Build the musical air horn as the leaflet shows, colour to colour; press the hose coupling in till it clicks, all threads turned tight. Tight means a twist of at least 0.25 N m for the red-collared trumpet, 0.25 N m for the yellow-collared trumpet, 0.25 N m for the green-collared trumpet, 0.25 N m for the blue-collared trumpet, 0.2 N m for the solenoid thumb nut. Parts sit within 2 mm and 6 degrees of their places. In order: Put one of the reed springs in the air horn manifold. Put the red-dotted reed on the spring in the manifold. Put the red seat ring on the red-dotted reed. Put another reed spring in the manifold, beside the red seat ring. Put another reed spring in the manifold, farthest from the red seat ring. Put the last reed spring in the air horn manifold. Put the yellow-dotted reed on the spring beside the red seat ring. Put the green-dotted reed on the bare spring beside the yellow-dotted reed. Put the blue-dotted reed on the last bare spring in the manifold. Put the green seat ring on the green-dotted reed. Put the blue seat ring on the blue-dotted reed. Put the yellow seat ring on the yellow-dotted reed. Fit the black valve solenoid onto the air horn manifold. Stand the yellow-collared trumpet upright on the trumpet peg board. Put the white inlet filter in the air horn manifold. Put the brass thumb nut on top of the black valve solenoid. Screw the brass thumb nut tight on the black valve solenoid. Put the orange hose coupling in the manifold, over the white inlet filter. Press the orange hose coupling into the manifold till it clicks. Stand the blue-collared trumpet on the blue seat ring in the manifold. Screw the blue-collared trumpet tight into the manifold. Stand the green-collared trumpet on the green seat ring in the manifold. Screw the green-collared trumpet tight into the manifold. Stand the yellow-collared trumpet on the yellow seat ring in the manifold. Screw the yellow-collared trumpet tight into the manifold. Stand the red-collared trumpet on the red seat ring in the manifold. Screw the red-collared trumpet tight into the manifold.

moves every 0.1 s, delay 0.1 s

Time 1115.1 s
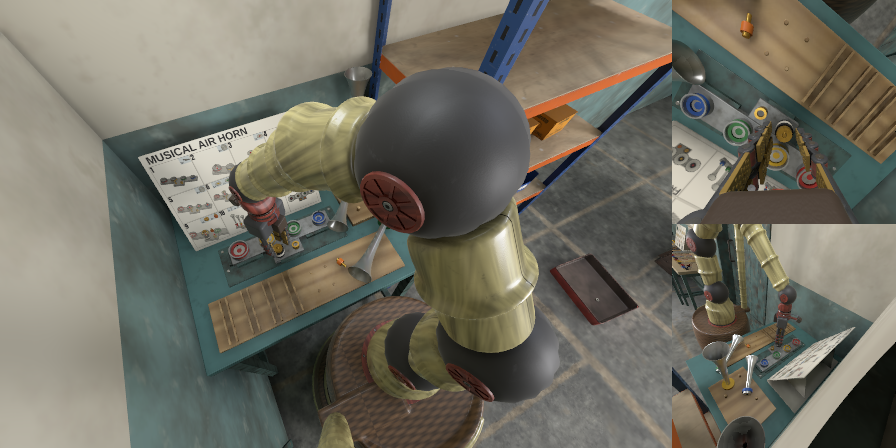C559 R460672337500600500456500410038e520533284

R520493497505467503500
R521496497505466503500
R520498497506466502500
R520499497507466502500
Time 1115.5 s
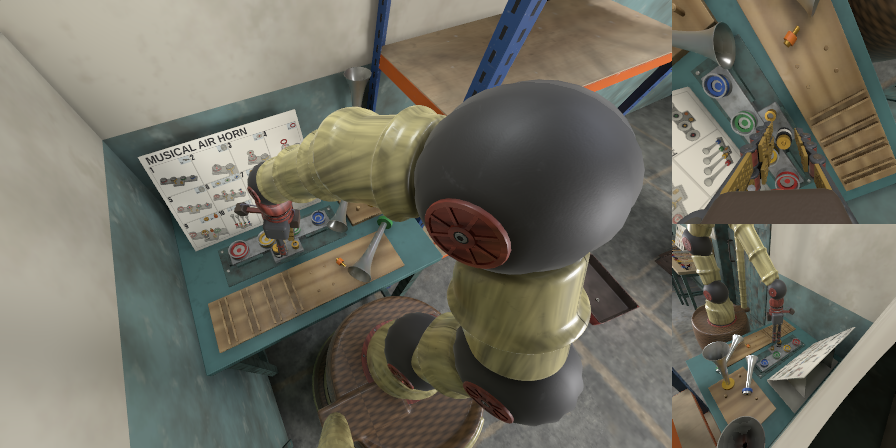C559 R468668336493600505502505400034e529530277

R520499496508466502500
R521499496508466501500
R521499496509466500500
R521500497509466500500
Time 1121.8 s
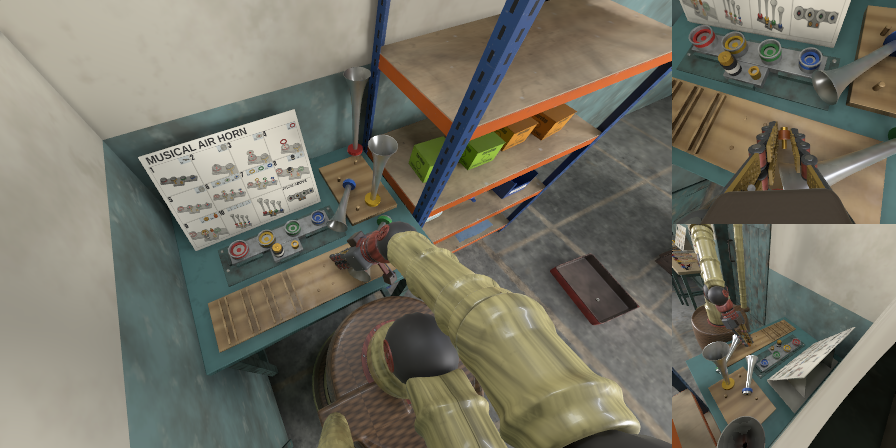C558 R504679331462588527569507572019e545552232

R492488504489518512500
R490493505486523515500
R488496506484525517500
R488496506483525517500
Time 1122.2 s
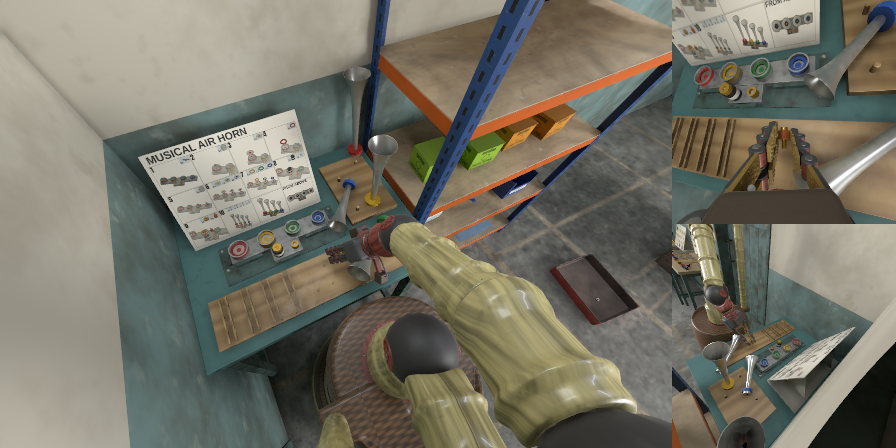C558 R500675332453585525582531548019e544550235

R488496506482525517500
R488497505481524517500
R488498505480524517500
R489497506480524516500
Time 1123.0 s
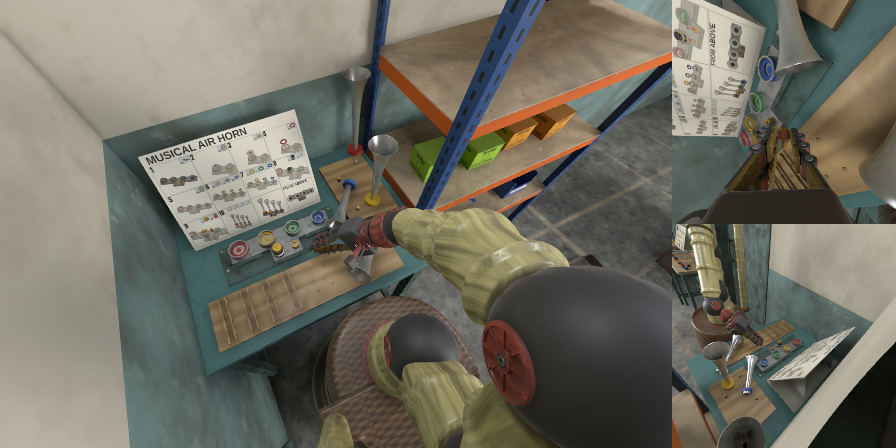C559 R489673337432571518561568460019e540545256

R489497505476520514500
R489497504475519514500
R488498504474519514500
R488499505474519514500
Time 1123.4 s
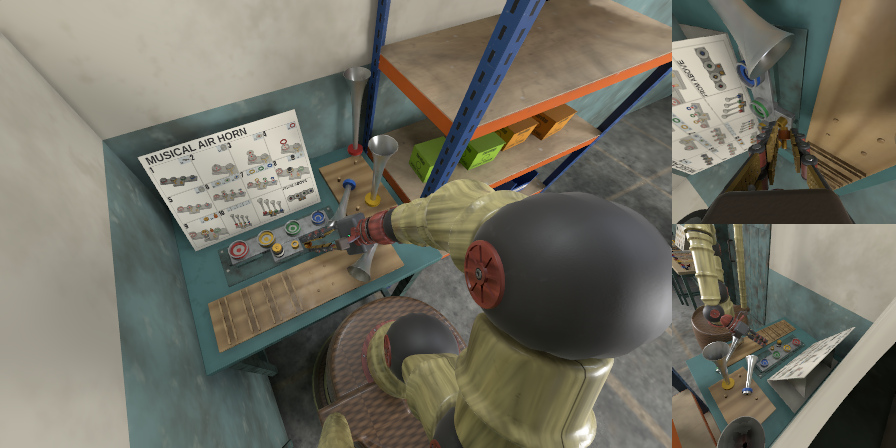C559 R485673339425564515535559427019e539543269

R488499505473518514500
R489498505473516514500
R489500505473515513500
R489501504474514512500
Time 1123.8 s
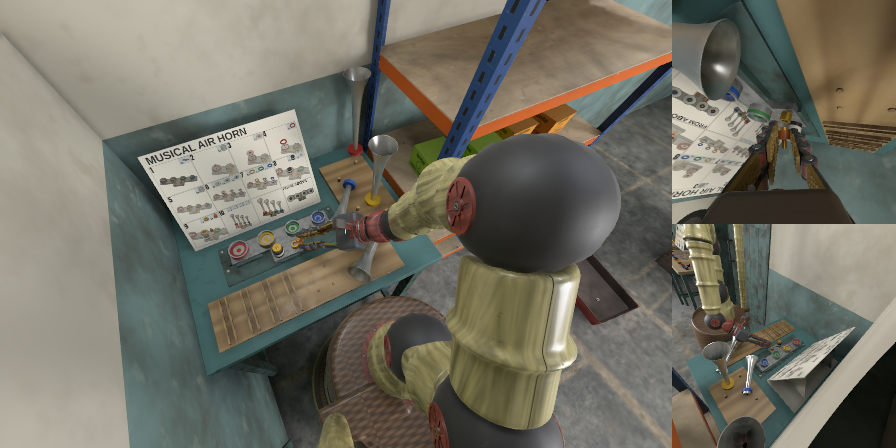C559 R479673341417555512505528404019e539544283

R492505502482510509500
R497507500491505505500
R500505499497502502500
hold
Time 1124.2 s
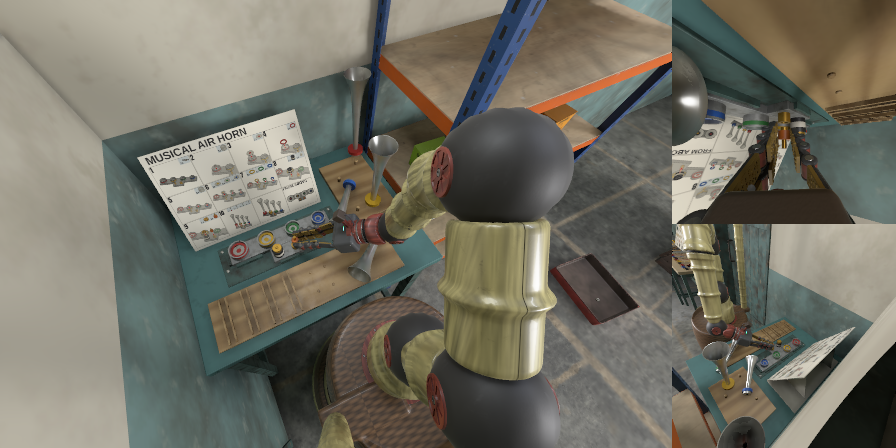C559 R476676342412547510488500401019e538547294

hold
hold
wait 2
R499500499e499502499
R498502499e498503501
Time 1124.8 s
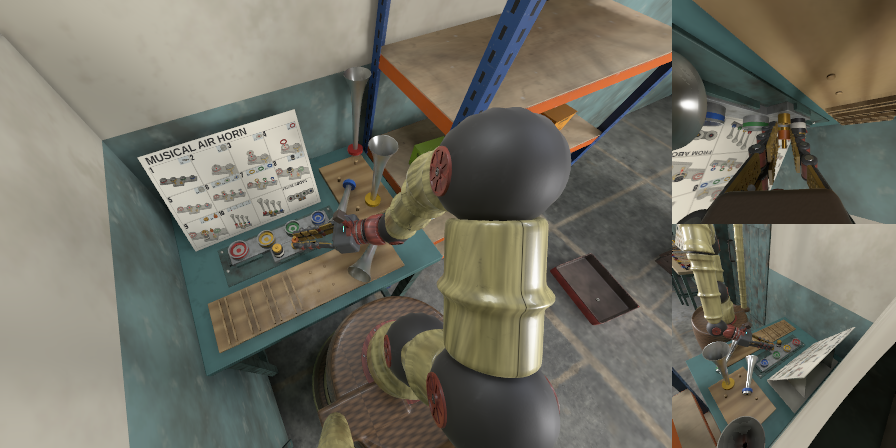C559 R475676342412547511488500401019e538547295

R498504499
R499504499
R500505499
R499506499
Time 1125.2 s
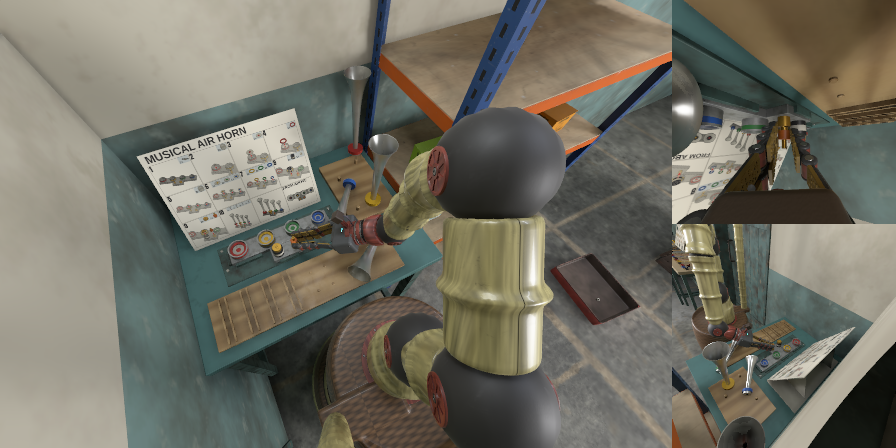C559 R475677342412547511488500401019e538548296

R499507499
R499508499
hold
hold
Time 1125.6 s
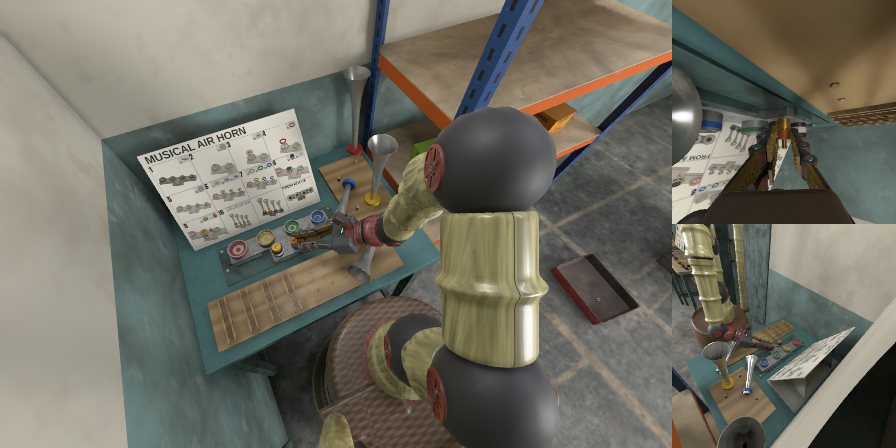C558 R474678343411545511488500401019e537549299

hold
hold
R499504499
R500501499
R500499499
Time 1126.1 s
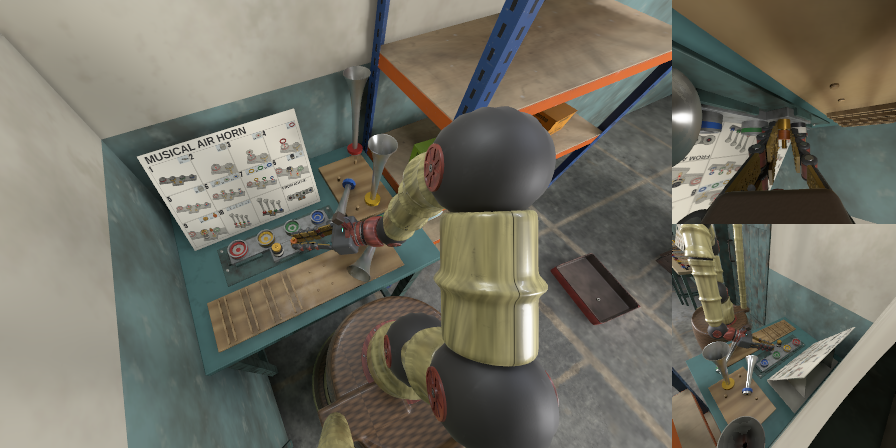C559 R474678343411545511488500401019e537549299

R501498499
R501497499
hold
hold
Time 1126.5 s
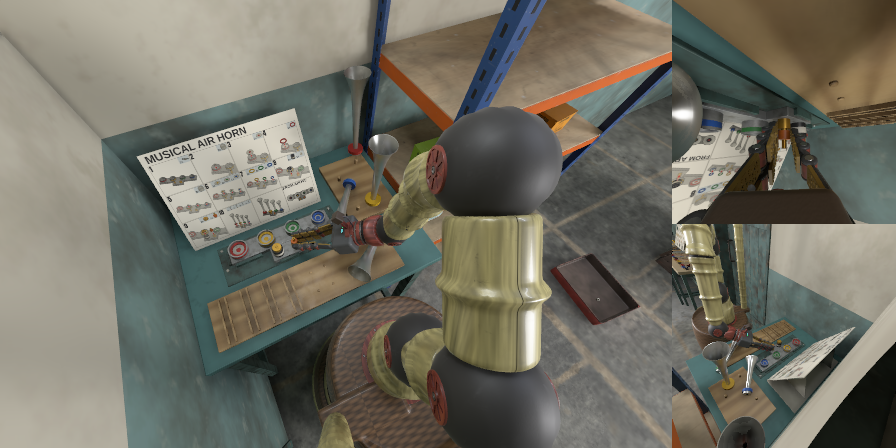C559 R475677342412547511488500401019e538548297

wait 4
R501497499
R500495499
R500497499
R500502499
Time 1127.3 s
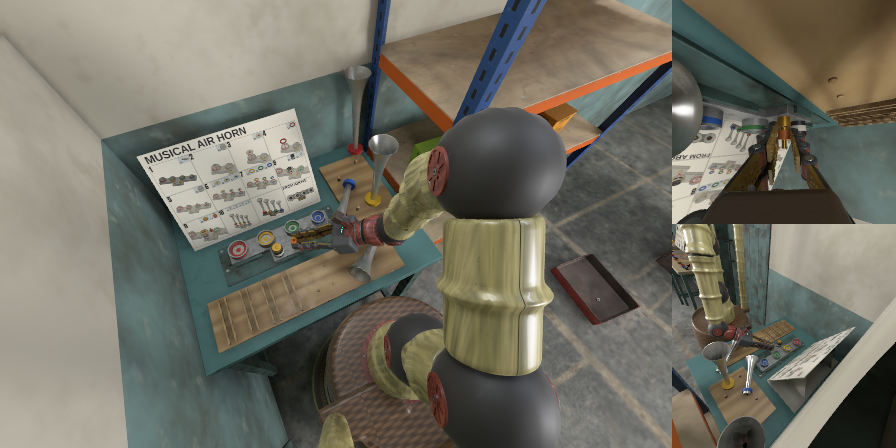C559 R474676342412547511488500401019e538548296

R500505499
R500505499
R500505499
hold
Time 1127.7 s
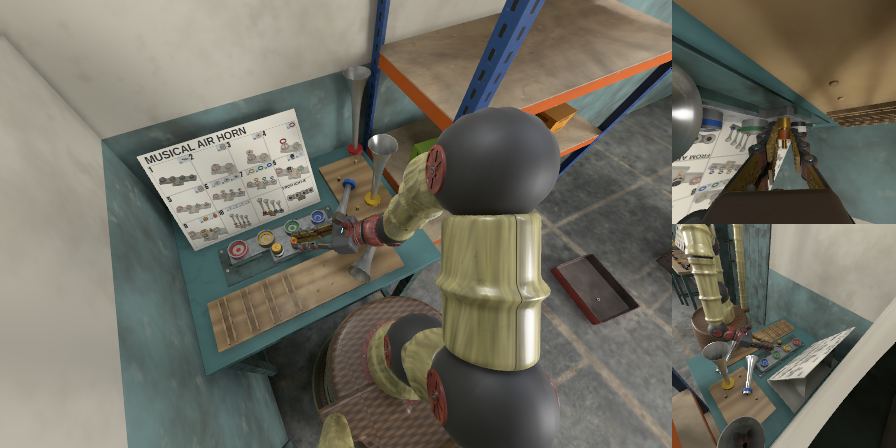C559 R474677343412546511488500401019e537549297

hold
hold
R500501499
R500499499
R499499499
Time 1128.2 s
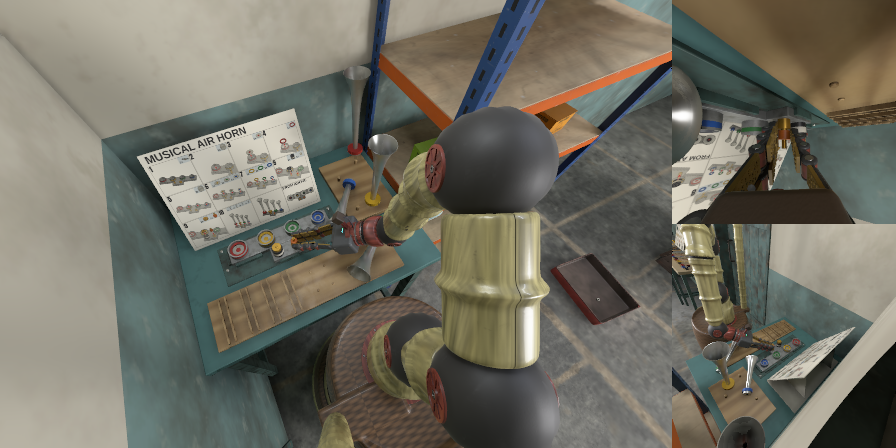C559 R474677343412546511488500401019e537549298

R498499499
hold
hold
hold
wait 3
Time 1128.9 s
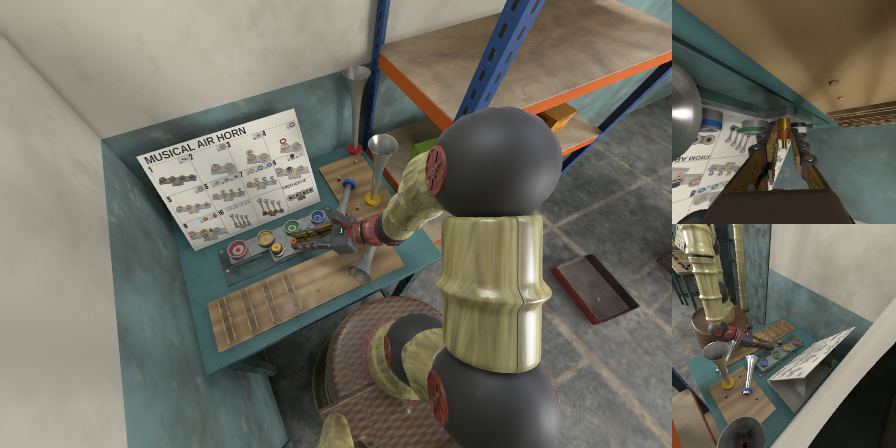C559 R474677342412547511488500401019e537548296

R500499499
R501499499
hold
hold
R501499499500500500513
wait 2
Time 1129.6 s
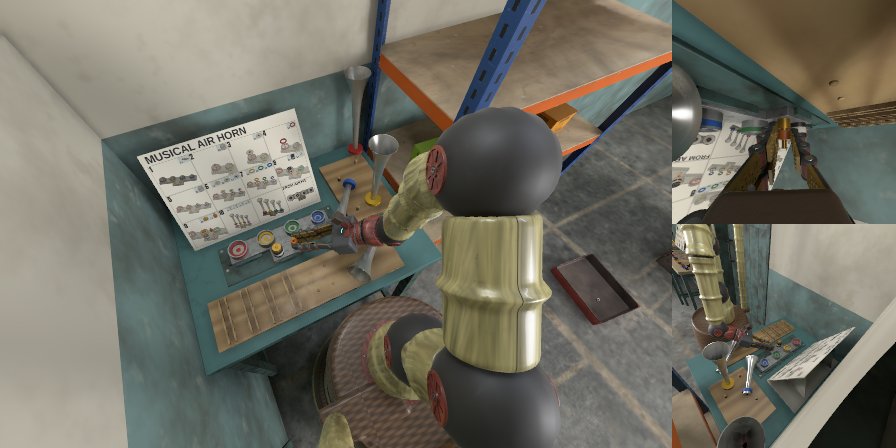C559 R474677342412547511488500401019e538548296

hold
hold
R501498500
hold
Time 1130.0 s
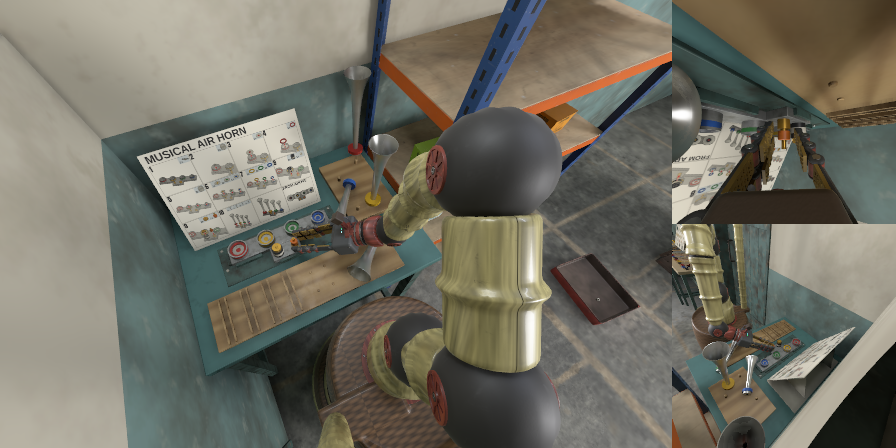C559 R475677342412547511488500401032e538548297

hold
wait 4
R501488499502499498500
R500479499505497496500
R499478500513491490500
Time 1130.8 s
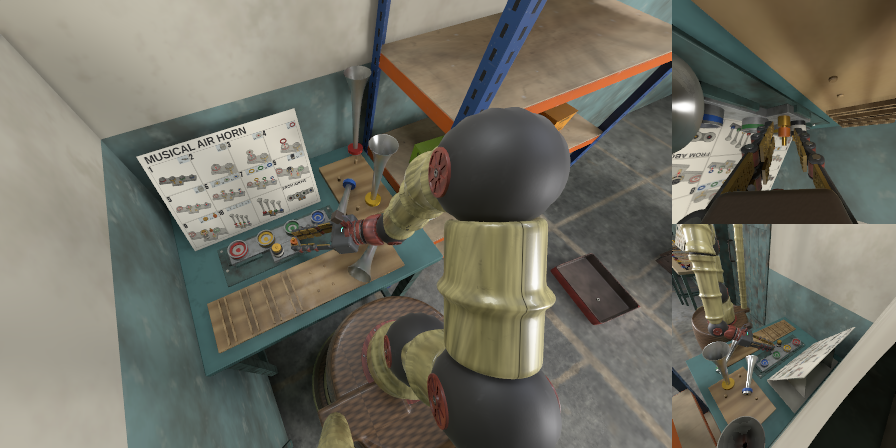C559 R475675342413548511489502401032e538547294

R499486500519486485500
R498491501523482482500
R498495500522481481500
R499496500521479481500
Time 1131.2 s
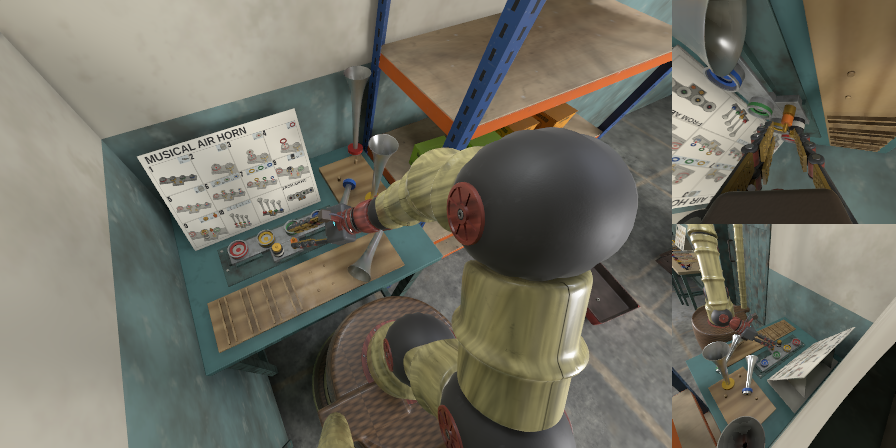C559 R474670343423563509513529405032e537540281

R499496500520478482500
R499497501519476482500
R499498500518475482500
R499498500516474483500
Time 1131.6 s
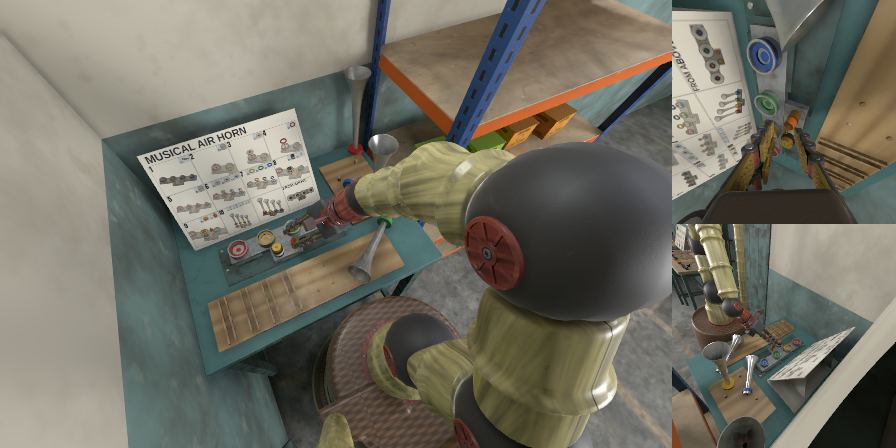C559 R473669343440579507551546427032e537537273

R498499500514473483500
R499499500513473483500
R499500500512472483500
R499499499510471483500
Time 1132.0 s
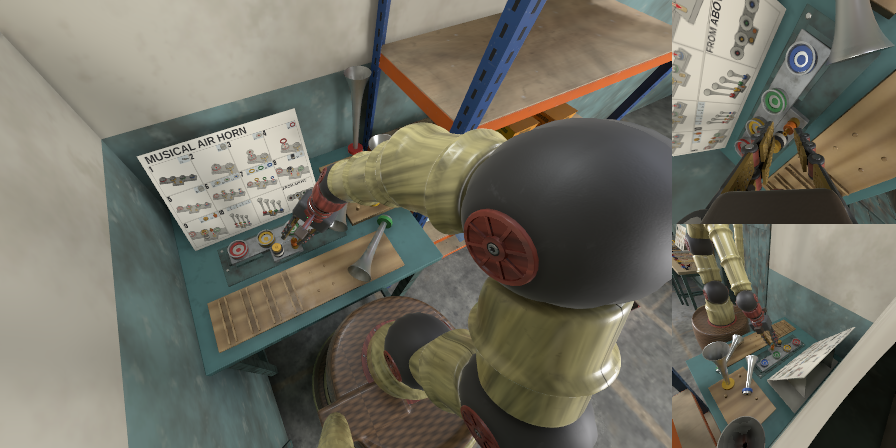C559 R472670343459591505584540463032e536533274

R499500500508470483500
R499500500506470483500
R499501500504469483500
R499502500503469484500
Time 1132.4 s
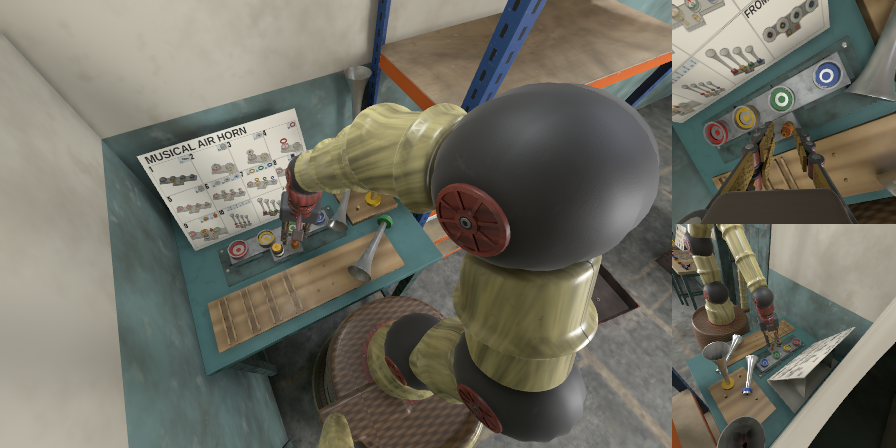C559 R471670343481598502598519507032e531531279

R500505499501471485500
R501508499500479489500
R501510500500488494500
R501507499
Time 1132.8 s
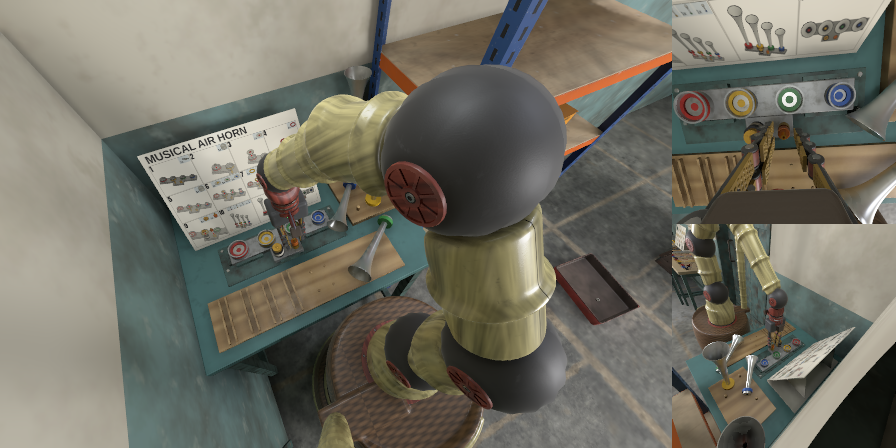C559 R471673343499600500591501542032e523533285

R501502499500499500500
hold
hold
hold
hold
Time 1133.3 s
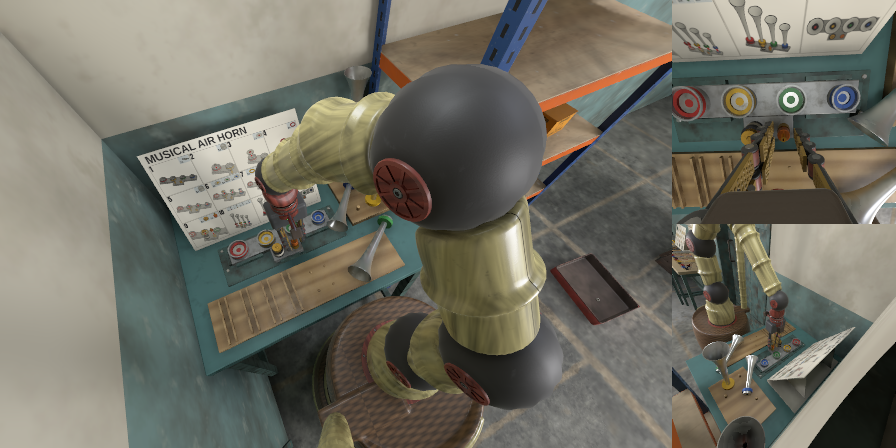C559 R471675343500600500590500544032e522533287

hold
hold
R501499500
R501500500
hold
hold
hold
R501499499500500500479
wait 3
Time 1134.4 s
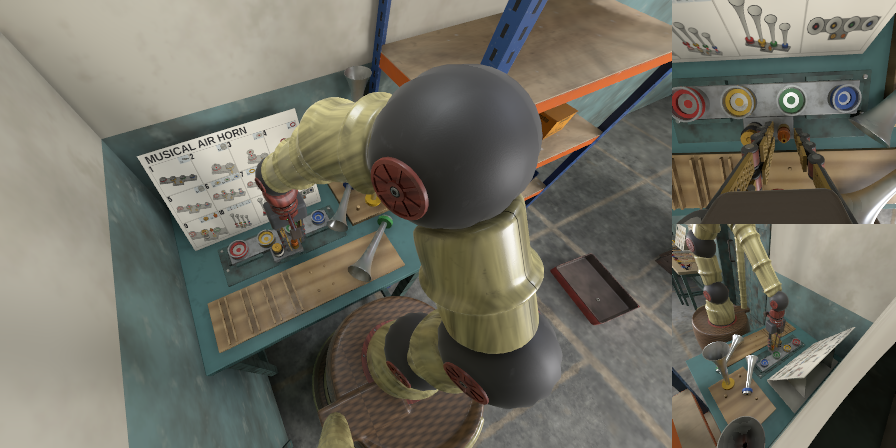C559 R471675343500600500590500544032e521534287

hold
hold
hold
hold
hold
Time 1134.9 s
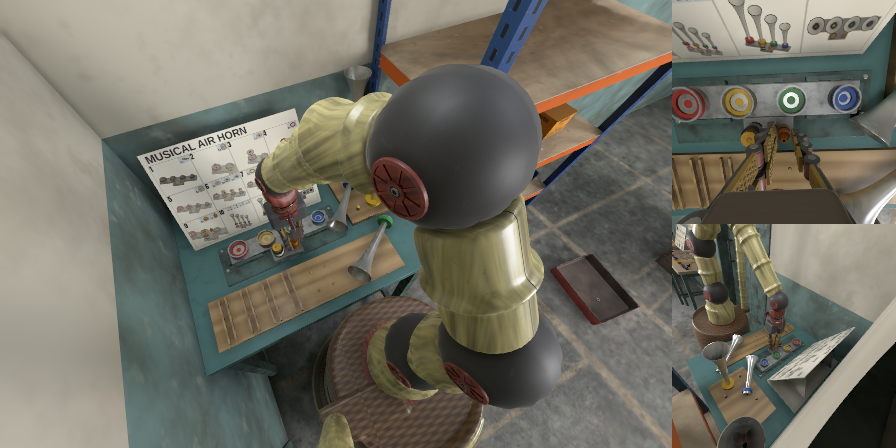C559 R471675343500600500590500544020e521534287

hold
hold
R501498500500500500492
R502499500
R502502499
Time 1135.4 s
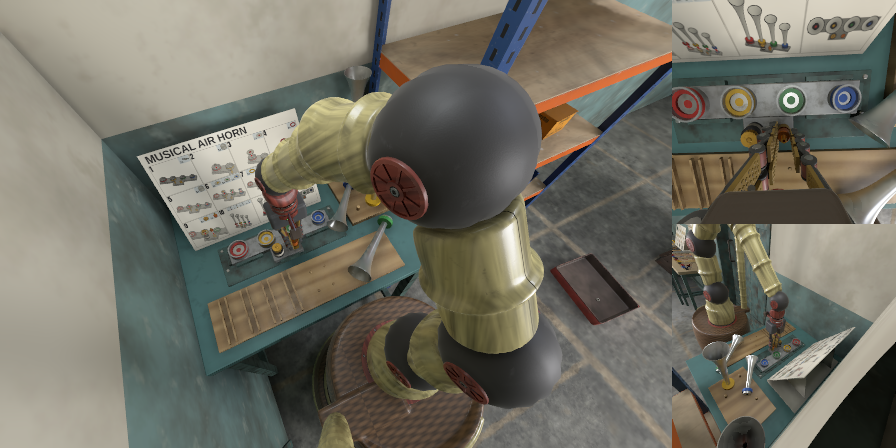C559 R471675343500600500590500544018e521534287

R502504499
R501506499
R501508499
R502510499
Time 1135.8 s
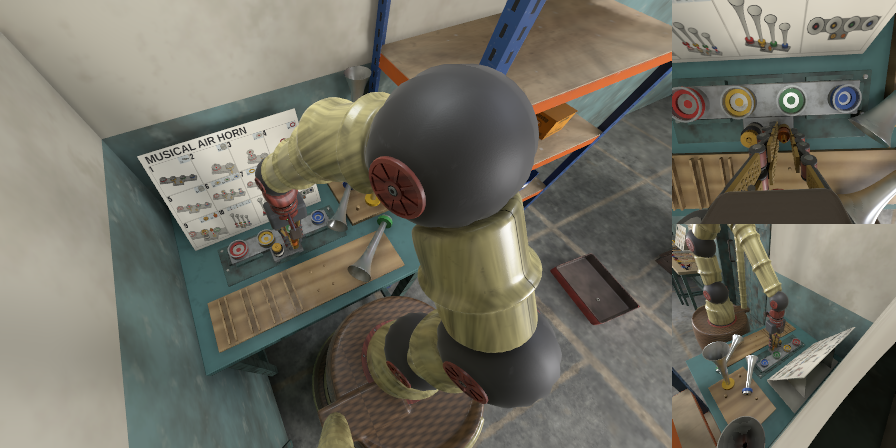C559 R471676344500600500590500544018e520534288

R502511499
hold
hold
R502505499
R502502499
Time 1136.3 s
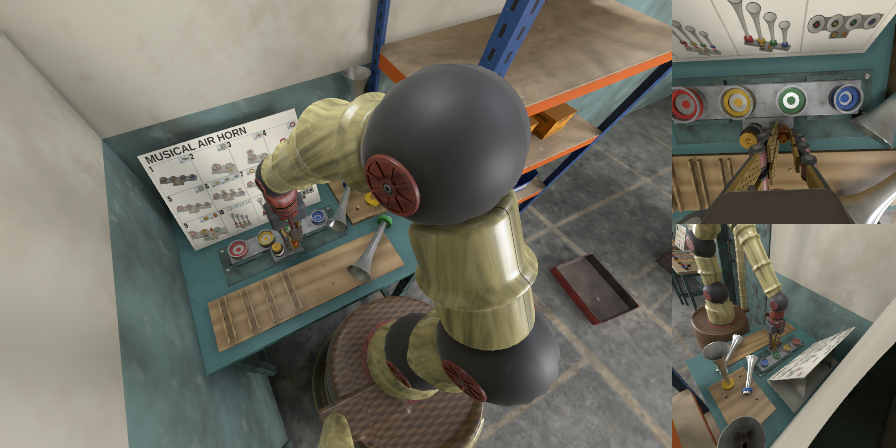C558 R470676344500600500590500544018e520534289

R502499499
R502497499
hold
hold
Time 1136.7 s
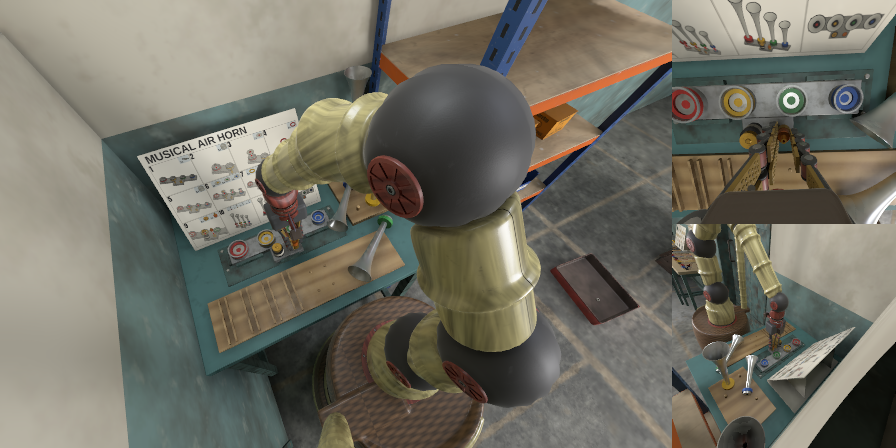C559 R471676343500600500590500544018e521534288

hold
R501497499500500500514
hold
hold
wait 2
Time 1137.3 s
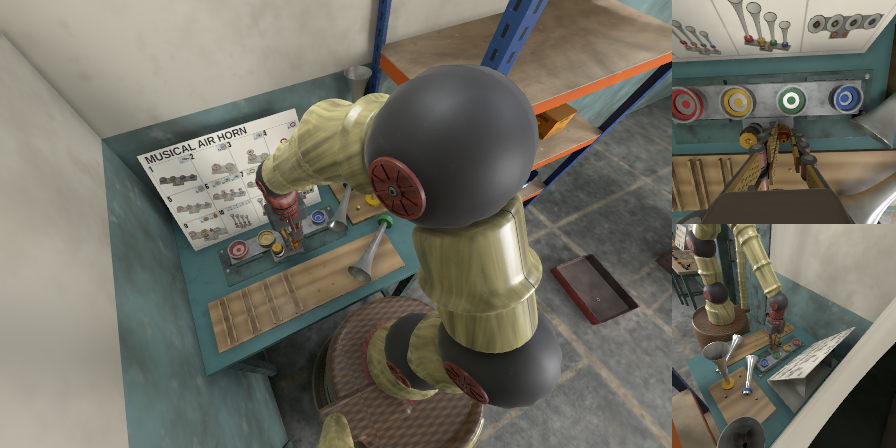C559 R471676343500600500590500544018e521534287

hold
hold
hold
hold
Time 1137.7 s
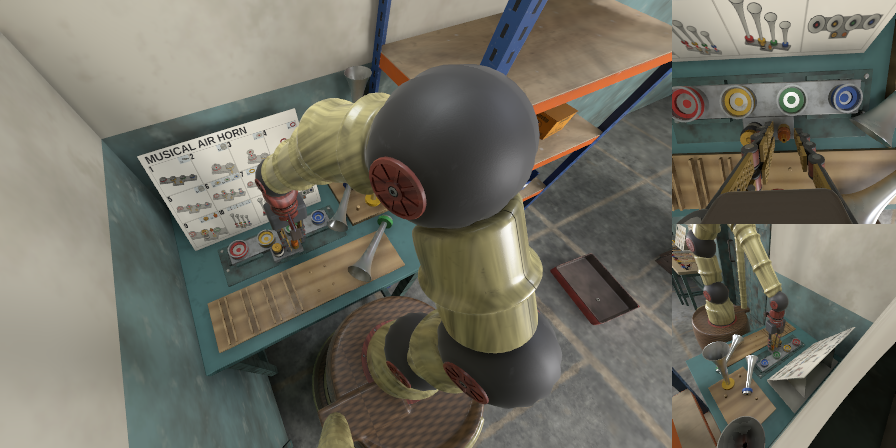C559 R471676343500600500590500544032e521534287

R502498499
hold
hold
hold
R501488500500500500513
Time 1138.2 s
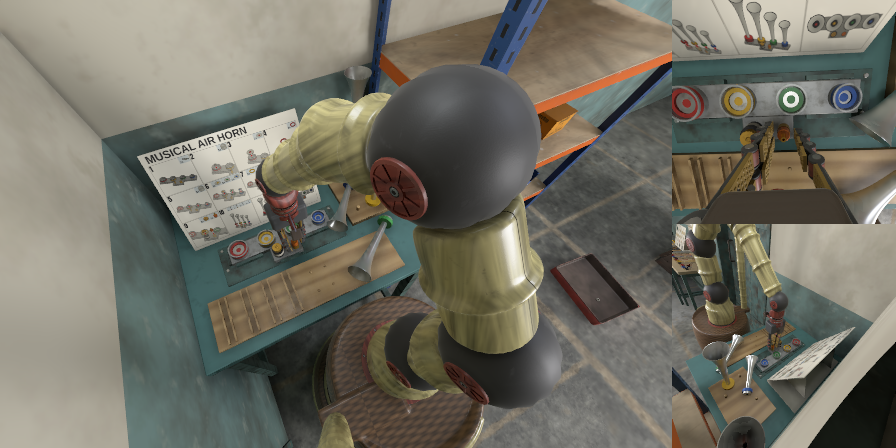C559 R471676343500600500590500544032e521534287

R502477501501501500500
R511467509505505498500
R522467519510509496500
R532476530515514494500
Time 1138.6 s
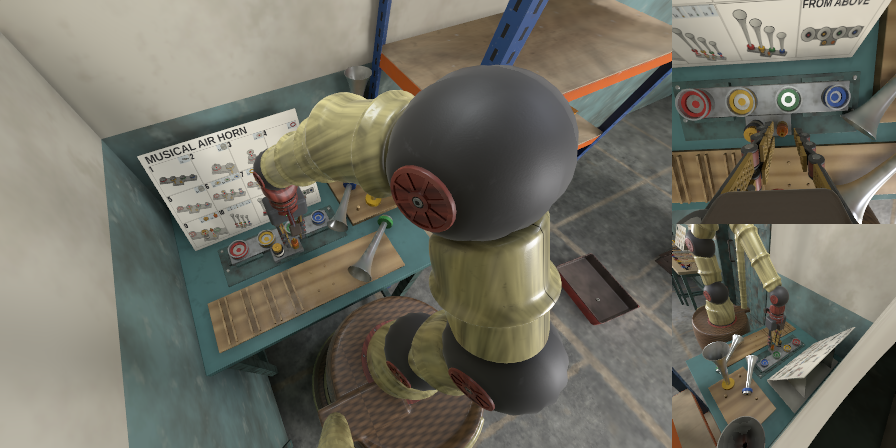C559 R473668344501600503591498542032e525532283

R538488536519518493500
R541496538521520493500
R542497539523519494500
R542499538524518495500
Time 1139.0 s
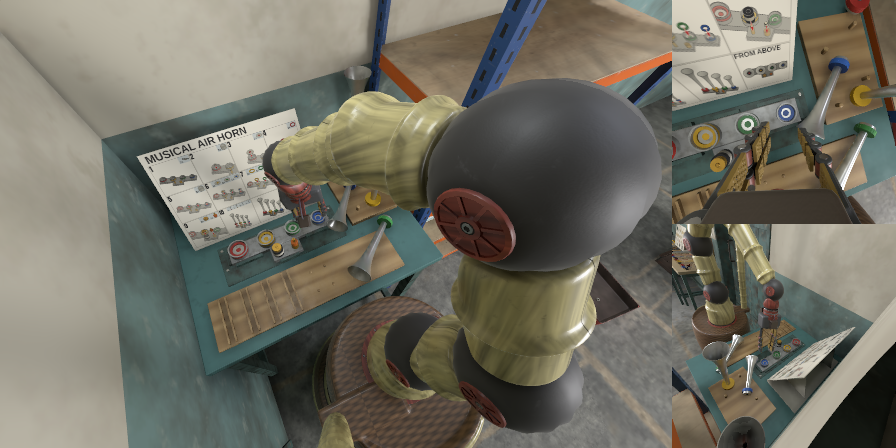C559 R487662358513596525597483517045e530531278

R540499537524517496500
R534501531521514498500
R526504524516510499500
R519508515512507499500
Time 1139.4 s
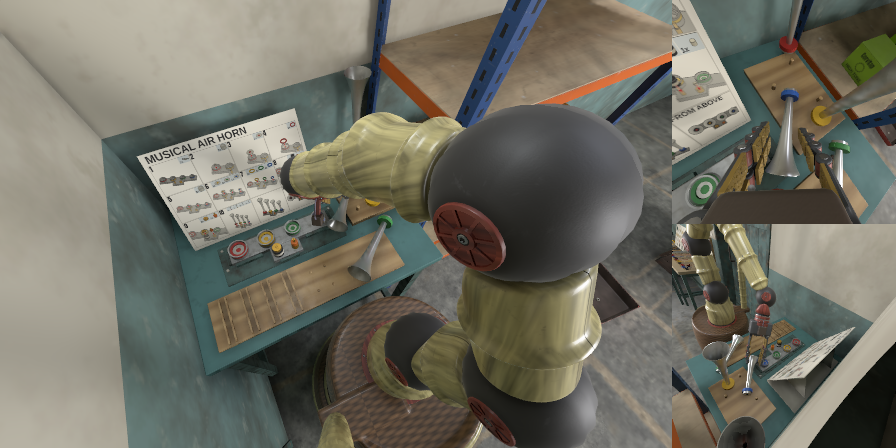C559 R502662374526584548597478487045e531535278

R513511510508505499500
R507514504505502499500
R503514501
R501509499
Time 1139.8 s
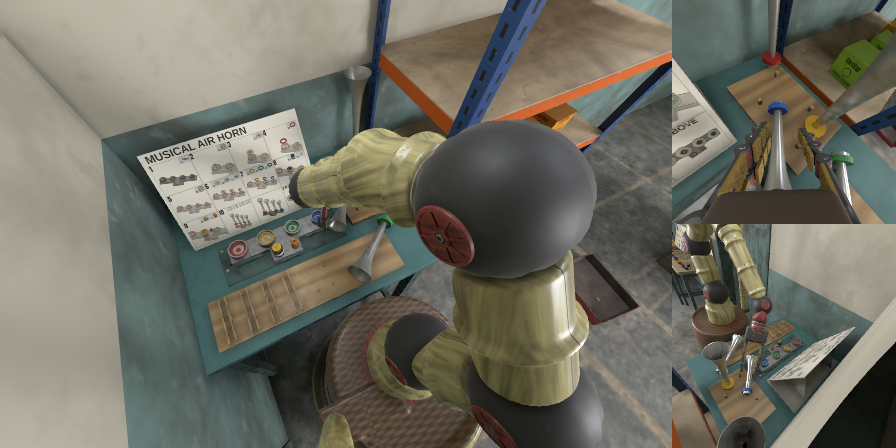C559 R508667379530577556595479477045e529539281

R501503499
hold
hold
hold
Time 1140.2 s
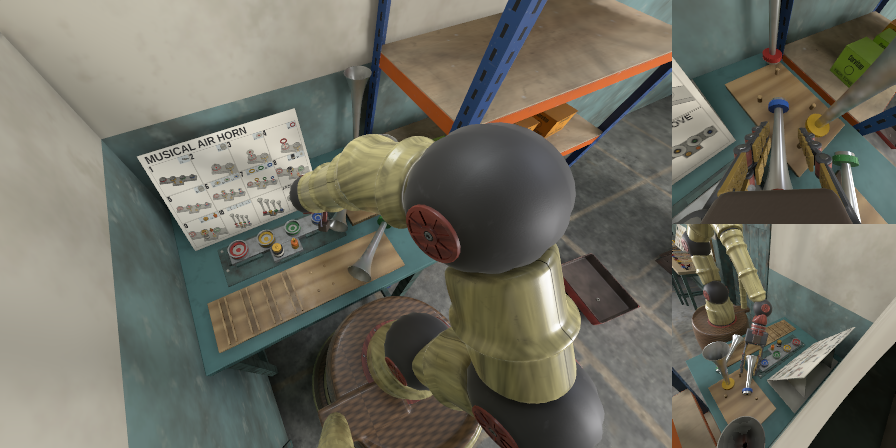C559 R508670379531576557595479477045e528540282

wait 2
R500505501500501501500
R498512501499502501500
R499517501
R500516500500500500500
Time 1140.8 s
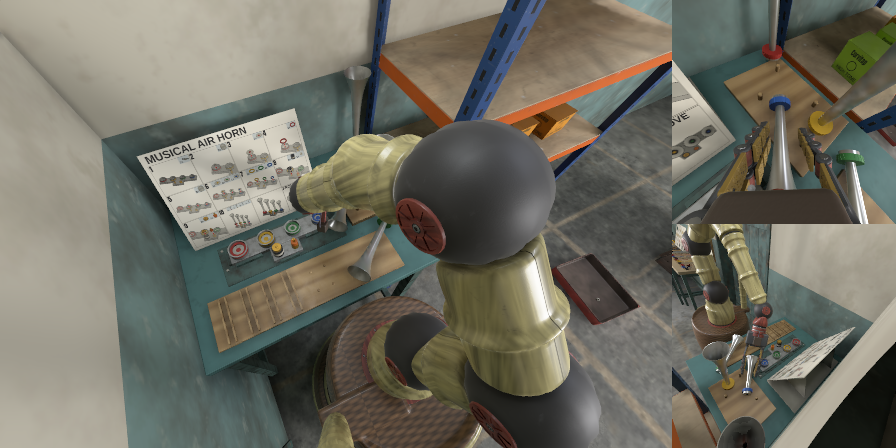C559 R507673379531577555595479476045e527542284

R502514499
R501510499
R501505499
hold
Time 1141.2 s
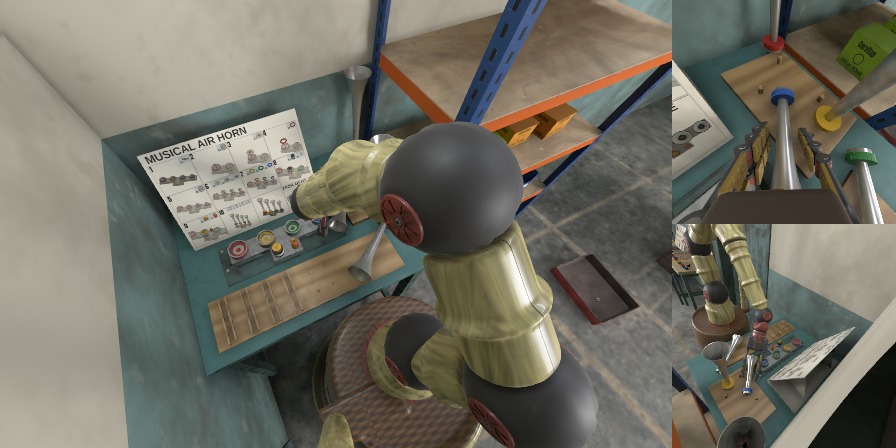C559 R507679379531577556595479476045e524545287

hold
hold
R501498500500500500468
hold
hold
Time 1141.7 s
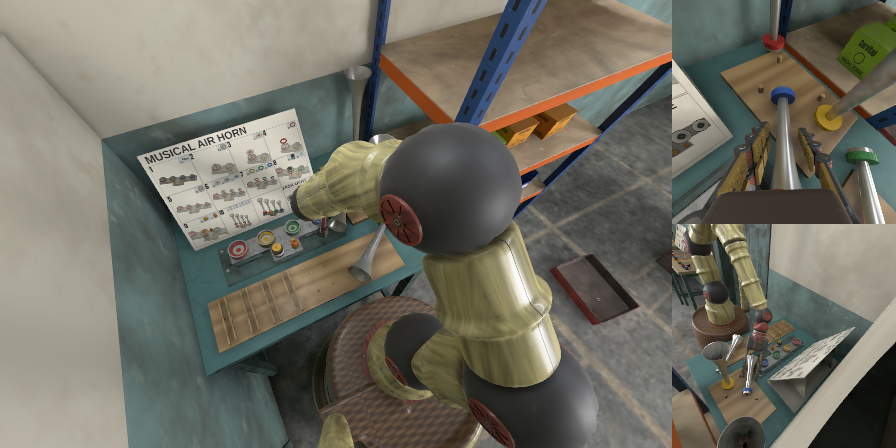C559 R507679379531577556595479476045e524545287

hold
hold
hold
hold
